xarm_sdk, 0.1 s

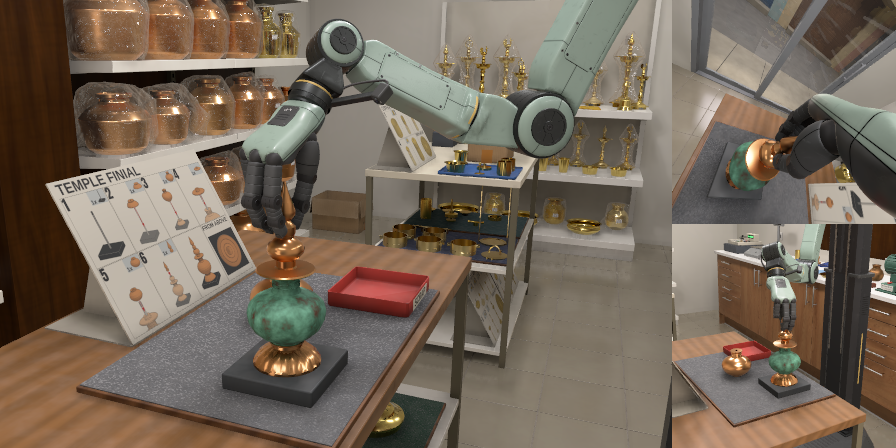R 540 363 250, 2 0 -100, 36 93 0, 19, tips 18 37 148, 30 76 150, 7 75 149, -13 52 68. Camera 204 1152 476, 30 -92 -26, -95 -32 1
arm.set_servo_cartesian([539.9, 363.2, 250.2, 179.9, 0.9, 158.7])
arm.set_gripper_position(141)
arm.move_thumb(17.7, 37.3, 148.4)
arm.move_index(30.3, 76.5, 150.0)
arm.move_middle(7.4, 74.6, 149.4)
arm.move_ring(-13.4, 52.1, 67.5)

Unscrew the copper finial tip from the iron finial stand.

arm.set_servo_cartesian([537.2, 364.7, 249.0, 179.8, 0.2, 177.7])
arm.set_gripper_position(31)
arm.move_thumb(22.7, 55.3, 142.4)
arm.move_index(29.1, 66.5, 147.1)
arm.move_middle(7.4, 65.1, 145.6)
arm.move_ring(-13.4, 52.2, 67.5)
